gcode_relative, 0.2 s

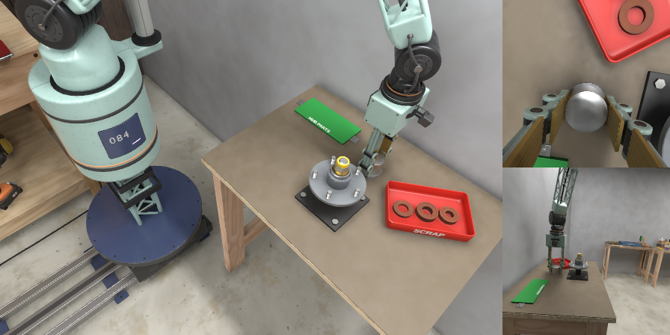R 676 471 36, 0 0 -100, 5 -100 0, 53. Base. Camera 947 -194 805, -48 40 -78, 65 76 0

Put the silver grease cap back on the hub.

G91 G1 X0.0 Y0.0 Z0.0 A0.0 B0.0 C0.0 S43.5
